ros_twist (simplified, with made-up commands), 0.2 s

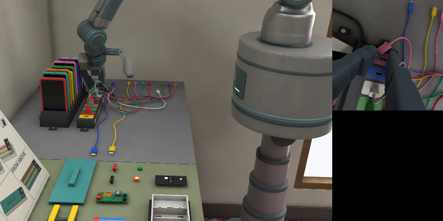R 639 -166 48, -2 -47 -88, -100 1 2, 23. Base. Camera 443 1160 539, -4 -91 -40, -100 2 4

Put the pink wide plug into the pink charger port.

twist: {linear: {x: -0.002, y: -0.002, z: 0.014}, angular: {x: 1.05, y: -0.05, z: 0.00}}
gripper: {position: 0.023}
cmd_vel: {linear: {x: 0.000, y: 0.000}, angular: {z: 0.00}}
